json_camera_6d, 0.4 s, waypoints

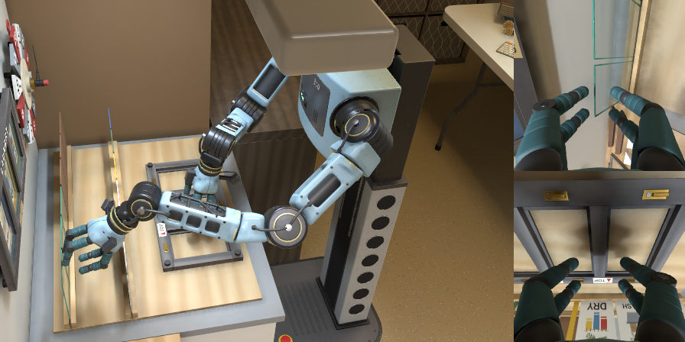R -167 97 1629, -33 75 57, 24 65 -72, 56, tips 19 -36 131, 19 36 131, -19 36 131, -19 -36 131. L -402 196 1350, -75 60 29, 62 47 62, 29, tips 19 23 131, 19 -22 131, -19 -23 131, -19 22 131. Base. Camera 1233, 6 -76 -65
{"right": {"position": [-0.167, 0.097, 1.629], "rotation": [0.913, 0.104, 0.393, 0.237, 0.649, -0.723], "gripper": 0.056, "thumb": [0.019, -0.036, 0.131], "index": [0.019, 0.036, 0.131], "middle": [-0.019, 0.036, 0.131], "ring": [-0.019, -0.036, 0.131]}, "left": {"position": [-0.402, 0.196, 1.350], "rotation": [-0.235, -0.647, 0.725, 0.622, 0.473, 0.624], "gripper": 0.029, "thumb": [0.019, 0.023, 0.131], "index": [0.019, -0.022, 0.131], "middle": [-0.019, -0.023, 0.131], "ring": [-0.019, 0.022, 0.131]}, "base": [0.000, 0.000, 0.000]}

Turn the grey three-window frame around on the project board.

{"right": {"position": [-0.168, 0.116, 1.645], "rotation": [0.948, 0.011, 0.319, 0.237, 0.645, -0.726], "gripper": 0.056, "thumb": [0.019, -0.036, 0.131], "index": [0.019, 0.036, 0.132], "middle": [-0.019, 0.036, 0.132], "ring": [-0.019, -0.036, 0.131]}, "left": {"position": [-0.432, 0.218, 1.359], "rotation": [-0.237, -0.646, 0.726, 0.604, 0.487, 0.631], "gripper": 0.030, "thumb": [0.019, 0.023, 0.131], "index": [0.019, -0.023, 0.131], "middle": [-0.019, -0.023, 0.131], "ring": [-0.019, 0.023, 0.131]}, "base": [0.000, 0.000, 0.000]}
